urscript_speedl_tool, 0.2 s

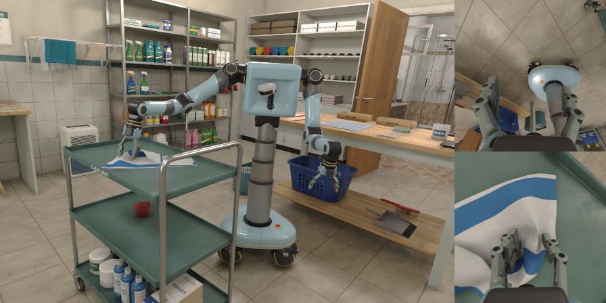R -440 409 1275, -18 96 -23, -98 -15 13, 46. L 507 540 1342, 0 97 23, -100 0 0, 104. Camera 1233, 2 27 96, 100 -6 0

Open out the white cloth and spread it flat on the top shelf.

speedl(in_tool([-0.002, 0.031, 0.004, -0.05, -0.01, 0.03]), a=5) # right
rq_move(100) # right
speedl(in_tool([0.000, 0.000, 0.000, 0.00, 0.00, 0.00]), a=5) # left
rq_move(0) # left
